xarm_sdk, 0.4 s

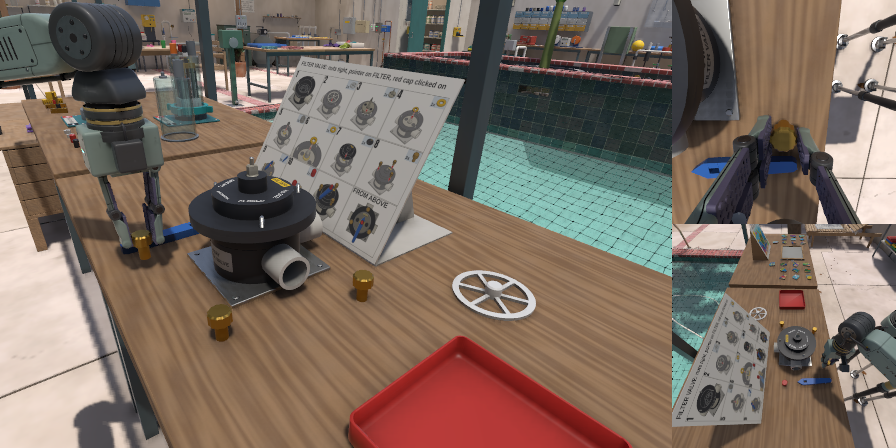R 491 89 63, 0 0 -100, -100 -1 0, 25. Camera 395 -466 331, 56 69 -45, 79 -62 3
arm.set_servo_cartesian([491.0, 88.9, 62.8, -180.0, -0.1, -89.7])
arm.set_gripper_position(179)

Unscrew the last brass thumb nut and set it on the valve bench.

arm.set_servo_cartesian([490.3, 88.8, 45.0, -180.0, 0.0, -90.7])
arm.set_gripper_position(139)
